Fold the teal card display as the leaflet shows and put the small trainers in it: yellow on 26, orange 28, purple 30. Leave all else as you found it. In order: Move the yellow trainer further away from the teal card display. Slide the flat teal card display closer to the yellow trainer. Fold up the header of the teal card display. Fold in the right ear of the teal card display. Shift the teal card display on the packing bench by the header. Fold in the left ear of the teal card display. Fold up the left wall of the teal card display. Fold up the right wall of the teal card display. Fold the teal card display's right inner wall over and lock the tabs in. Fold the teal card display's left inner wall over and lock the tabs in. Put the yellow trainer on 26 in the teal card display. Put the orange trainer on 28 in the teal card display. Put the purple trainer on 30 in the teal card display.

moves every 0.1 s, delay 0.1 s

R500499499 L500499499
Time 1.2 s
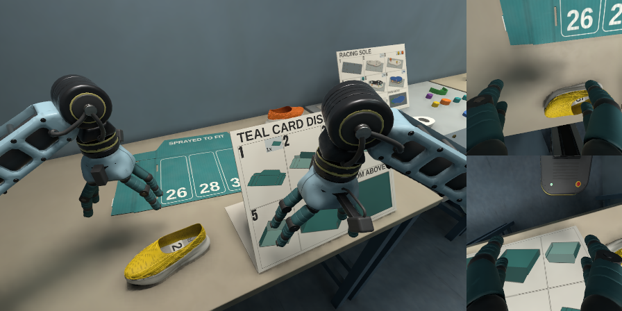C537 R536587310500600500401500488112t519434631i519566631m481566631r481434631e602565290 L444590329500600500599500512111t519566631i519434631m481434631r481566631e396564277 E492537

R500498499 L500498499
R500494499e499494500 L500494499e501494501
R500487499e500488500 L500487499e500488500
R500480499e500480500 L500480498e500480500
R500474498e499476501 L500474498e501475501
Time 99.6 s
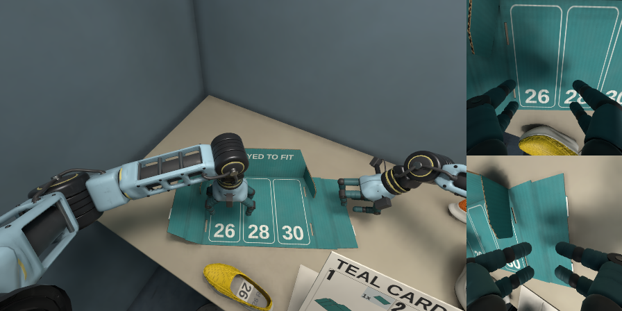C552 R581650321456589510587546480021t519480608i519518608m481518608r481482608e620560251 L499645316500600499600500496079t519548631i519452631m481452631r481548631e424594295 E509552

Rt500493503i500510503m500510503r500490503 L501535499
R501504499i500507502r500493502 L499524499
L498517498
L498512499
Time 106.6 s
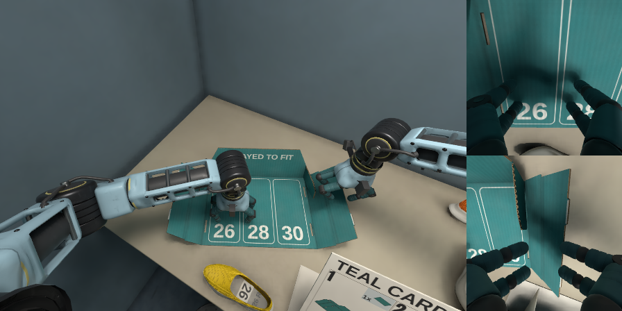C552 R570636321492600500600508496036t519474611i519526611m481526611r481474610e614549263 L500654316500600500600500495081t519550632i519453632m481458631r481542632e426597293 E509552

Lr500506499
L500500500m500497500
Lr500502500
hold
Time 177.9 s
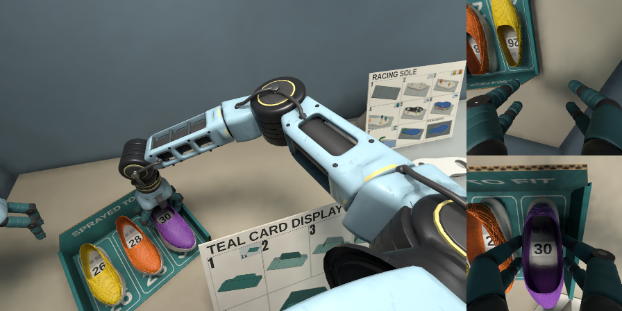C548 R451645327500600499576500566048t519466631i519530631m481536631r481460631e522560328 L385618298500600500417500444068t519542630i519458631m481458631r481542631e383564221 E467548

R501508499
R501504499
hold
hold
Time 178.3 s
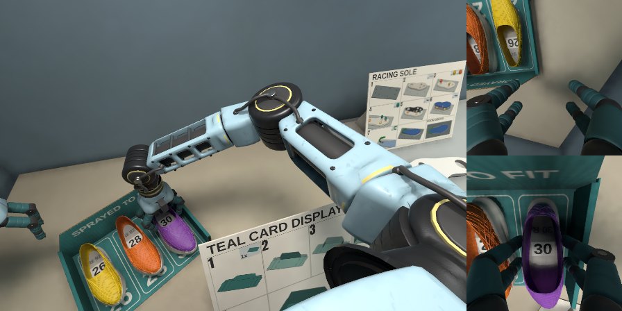C548 R451649327500600499576501566048t519466631i519530631m481536631r481460631e522562328 L385618298500600500417500444068t519542630i519458631m481458631r481542631e383564221 E467548

hold
hold
hold
R503499500
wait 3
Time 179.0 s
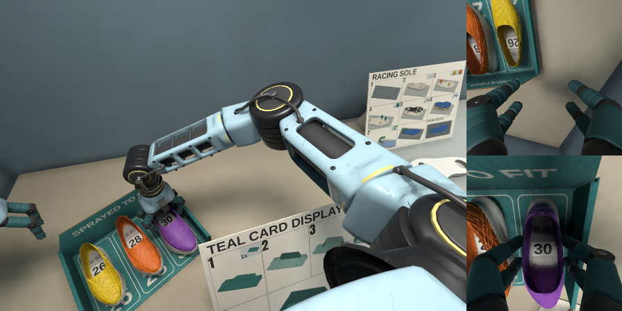C548 R451649327500600500576501566048t519466631i519530631m481536631r481460631e522562328 L385618298500600500417500444068t519542630i519458631m481458631r481542631e383564221 E467548

hold
Rt500511498i500483496m500482497r500517498
R501496499t500501500i500501500m500501500r500501500
R501490499t500498500i500502500m500502500r500498500
R501482500t500496500i500504500m500504500r500496500
R502471500t500490500i500513500m500508500r500491500
R502461500t500490500i500514500
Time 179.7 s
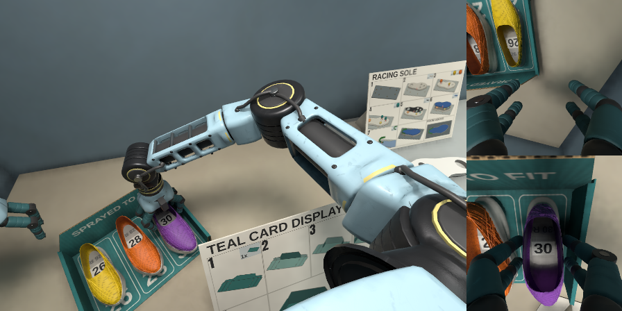C548 R451646327500600500576501566053t519463631i519533631m481539631r481458631e523561328 L385618298500600500417500444068t519542630i519458631m481458631r481542631e383564221 E467548

R502452499t500494500i500510500m500505500r500497500
R501446498r500502500
R502443495
R503443489r500503500
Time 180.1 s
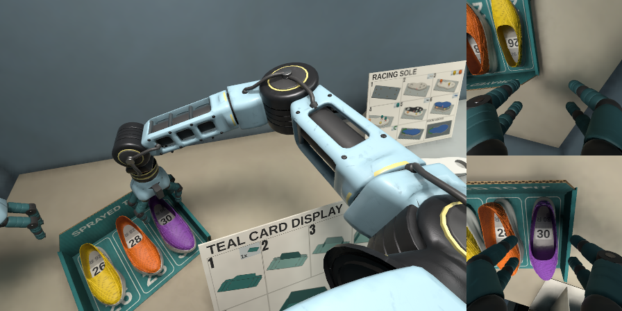C548 R451631327499600500575501566074t519455631i519545631m481545631r481452631e526554330 L385618298500600500417500444068t519542630i519458631m481458631r481542631e383564221 E467548

R505447482
R507453476
R508462473e504478498
R508472473500500499500
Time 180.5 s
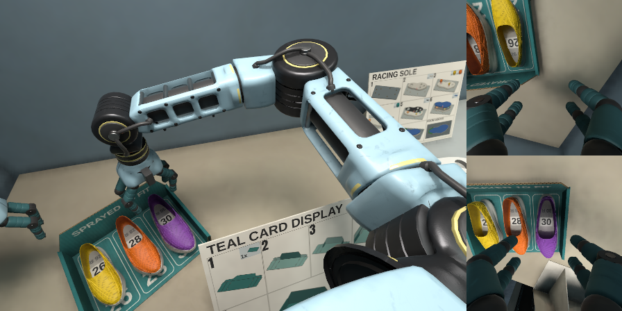C548 R452612322499600500575501566074t519455631i519545631m481545631r481455631e529545330 L385618298500600500417500444068t519542630i519458631m481458631r481542631e383564221 E467548

R506483481
hold
hold
R501499499
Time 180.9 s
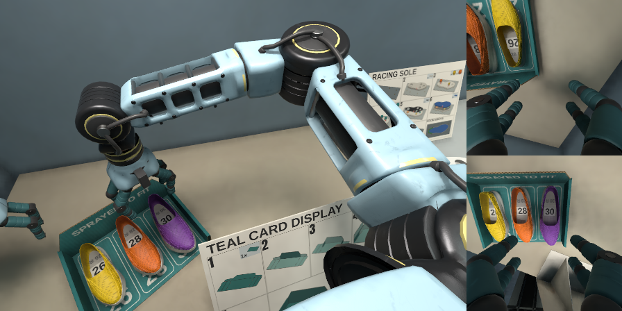C548 R454605315500600500575500566074t519455631i519545631m481545631r481455631e529540330 L385618298500600500417500444068t519542630i519458631m481458631r481542631e383564221 E467548

hold
hold
hold
R501500499
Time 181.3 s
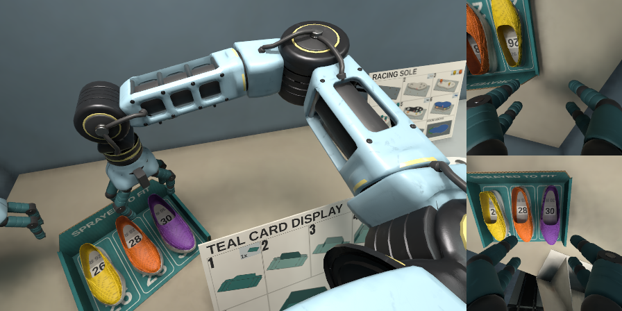C548 R454605315500600500575500566074t519455631i519545631m481545631r481455631e529540329 L385618298500600500417500444068t519542630i519458631m481458631r481542631e383564221 E467548

hold
hold
hold
hold
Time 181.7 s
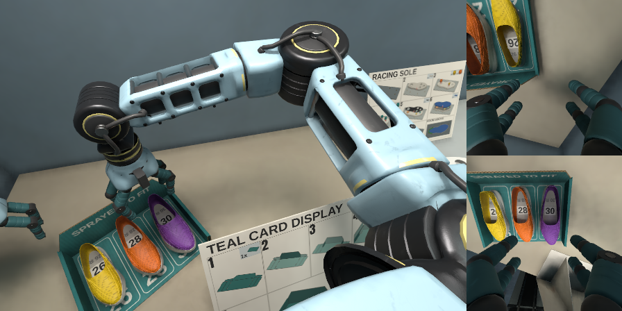C548 R454605315500600500575500566074t519455631i519545631m481545631r481455631e529540329 L385618298500600500417500444068t519542630i519458631m481458631r481542631e383564221 E467548

hold
hold
hold
hold
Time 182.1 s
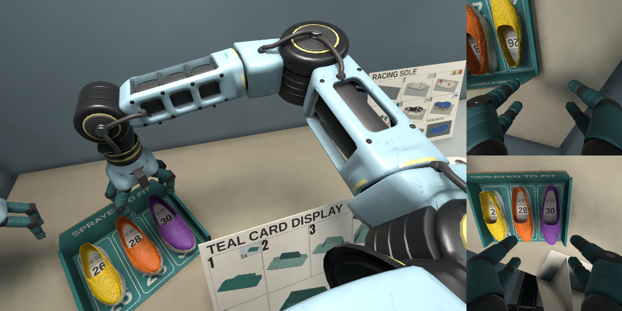C548 R454605315500600500575500566074t519455631i519545631m481545631r481455631e529540329 L385618298500600500417500444068t519542630i519458631m481458631r481542631e383564221 E467548

done
